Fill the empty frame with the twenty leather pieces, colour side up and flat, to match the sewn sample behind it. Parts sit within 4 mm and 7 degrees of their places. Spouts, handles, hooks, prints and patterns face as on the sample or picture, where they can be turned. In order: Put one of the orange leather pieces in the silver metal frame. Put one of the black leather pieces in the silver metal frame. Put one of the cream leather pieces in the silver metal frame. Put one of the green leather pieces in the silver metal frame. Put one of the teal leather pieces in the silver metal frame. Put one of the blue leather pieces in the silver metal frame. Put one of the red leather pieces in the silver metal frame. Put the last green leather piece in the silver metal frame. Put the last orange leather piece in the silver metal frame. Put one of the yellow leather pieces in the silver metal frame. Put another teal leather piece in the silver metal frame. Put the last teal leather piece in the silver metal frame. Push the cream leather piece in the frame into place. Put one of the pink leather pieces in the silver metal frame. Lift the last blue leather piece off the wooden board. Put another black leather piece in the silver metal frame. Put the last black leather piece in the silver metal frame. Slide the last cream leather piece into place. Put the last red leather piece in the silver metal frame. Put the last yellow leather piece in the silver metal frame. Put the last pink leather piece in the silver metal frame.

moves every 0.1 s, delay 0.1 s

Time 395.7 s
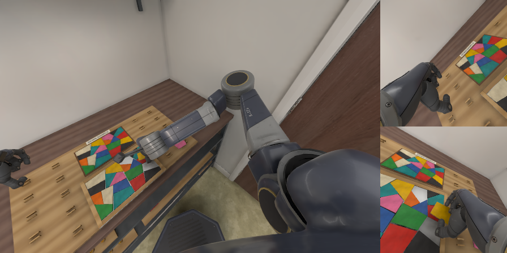C549 R452631316487599493449499586024t517519606i517572607m506544572r490540563l478539557e537556335 L368601289501600500552500415031t516485608i516421608m506457574r490460566l478461559e385541188

R510516484498504501500
R505510493499502500500
R502503497
hold
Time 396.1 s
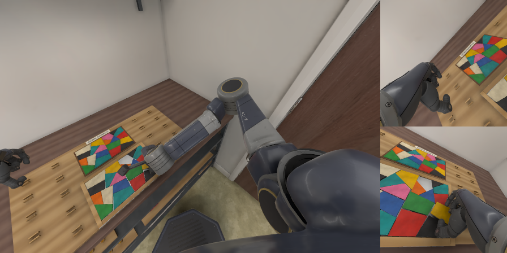C549 R454635312485599492453500588024t517519606i517572607m506544572r490540563l478539557e535559335 L368600289501600500552500415031t516485608i516421608m506457574r490460566l478461559e385541188

hold
R502502500
R502504500501500500500
R502504500
R501503499
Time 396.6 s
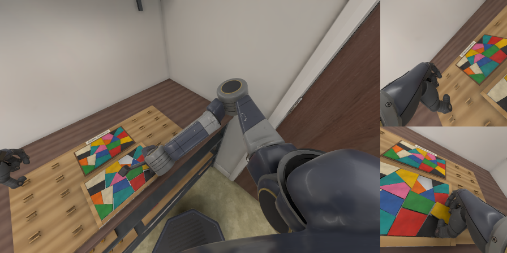C549 R454636312486599493453499588024t517519606i517572607m506544572r490540563l478539557e535560335 L368600289501600500552500415031t516485608i516421608m506457574r490460566l478461559e385541188

R501502499
R501501500
hold
Rt500499500i500501500
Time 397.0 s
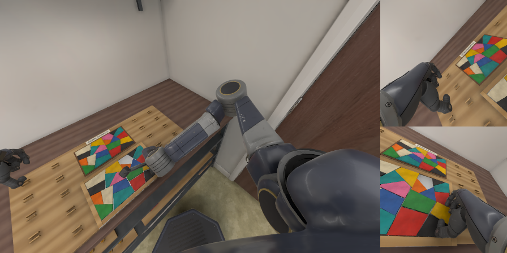C549 R454637312486599493453499588024t517519606i517572607m506544572r490540563l478539557e535561335 L368600289501600500552500415031t516485608i516421608m506457574r490460566l478461559e385541188

Rt500498501i500502500
Rt499496503i499504500
Rt499498501i499506500m500500501r500500501l500500501
Rt499499500m500500502r500500502l500500502
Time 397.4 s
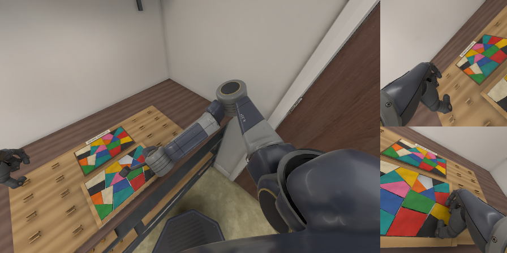C549 R454637312486599493453499588027t516517607i516574607m506544572r490540563l478539557e535561335 L368600289501600500552500415031t516485608i516421608m506457574r490460566l478461559e385541188

Rt499499500
Rt500499500
hold
R501499499l501500500
R501496499
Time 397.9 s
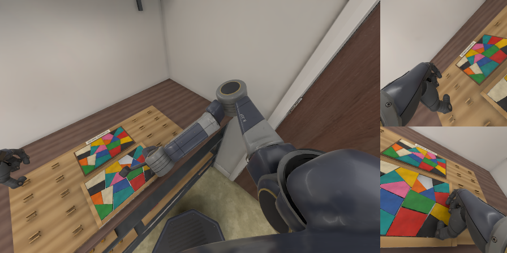C549 R454637312486599493453499588031t516515607i516579607m506544574r490540565l478539559e535561335 L368600289501600500552500415031t516485608i516421608m506457574r490460566l478461559e385541188

R502491499t499497504i499504507
R507482501499500498500t499493512i499511517e507485502
R514475504499500496500t498489516i500508516r500500501e513476502
R525475508499499496500i501503508e526473502
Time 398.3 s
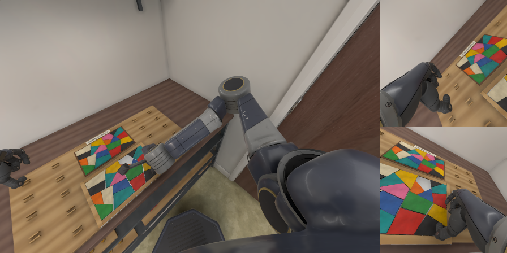C549 R456632313488599492453501588041t515510616i514588621m506544574r490540565l479539559e536558335 L368601289501600500552500415031t516485608i516421608m506457574r490460566l478461559e385541188

R536479510498498495500t503495505i501501502
R545484514498498494500t503499501
R550489516498498494500t502499500i500502500e552478492
R552495516498497493500t498499500e551478487
